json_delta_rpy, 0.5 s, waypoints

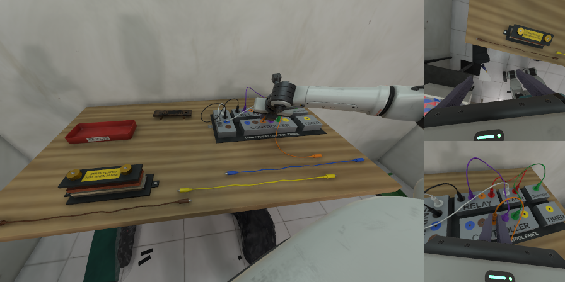R 541 -529 71, 54 -46 -71, -66 -75 -2, 12. L 411 326 287, 0 0 -100, 0 -100 0, 128. Base. Head -29 42. Camera 144 -40 439, 66 -36 -66, -48 -88 0

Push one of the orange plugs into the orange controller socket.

{"right": {"position": {"x": -2.6, "y": -2.0, "z": -19.5}, "rotation": {"roll": 0.5, "pitch": 1.0, "yaw": 0.1}, "grip": 0.00}}
